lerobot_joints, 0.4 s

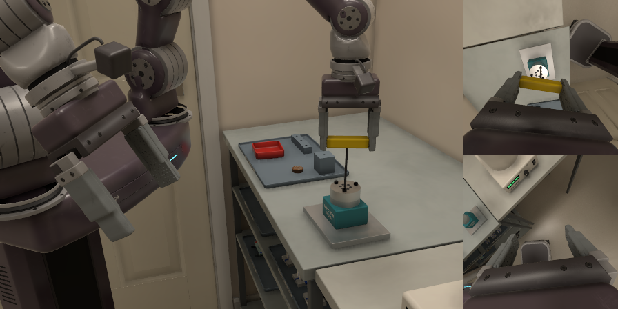R joints 27 -19 7 144 39 30 118, 322 -245 280, 47 11 -87, 8 -99 -8, 94. L joints 1 15 25 92 0 48 103, 452 197 191, -1 0 -100, -97 -25 1, 75. Torso joints 697. Base. Camera 601 -594 503, -41 83 -38, 91 41 -7
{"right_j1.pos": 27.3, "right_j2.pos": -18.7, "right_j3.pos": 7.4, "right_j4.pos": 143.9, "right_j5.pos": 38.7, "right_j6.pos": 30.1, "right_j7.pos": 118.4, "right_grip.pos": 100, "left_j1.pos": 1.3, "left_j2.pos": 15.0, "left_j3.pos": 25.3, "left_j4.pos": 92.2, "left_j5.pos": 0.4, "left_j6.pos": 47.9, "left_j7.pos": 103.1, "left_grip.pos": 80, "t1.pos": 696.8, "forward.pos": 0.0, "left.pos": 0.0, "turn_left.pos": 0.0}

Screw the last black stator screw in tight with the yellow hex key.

{"right_j1.pos": 27.3, "right_j2.pos": -18.7, "right_j3.pos": 7.4, "right_j4.pos": 143.9, "right_j5.pos": 38.7, "right_j6.pos": 30.1, "right_j7.pos": 118.4, "right_grip.pos": 100, "left_j1.pos": 1.5, "left_j2.pos": 15.7, "left_j3.pos": 25.3, "left_j4.pos": 91.7, "left_j5.pos": 0.2, "left_j6.pos": 47.9, "left_j7.pos": 138.6, "left_grip.pos": 69, "t1.pos": 696.8, "forward.pos": -0.1, "left.pos": 0.1, "turn_left.pos": 0.0}
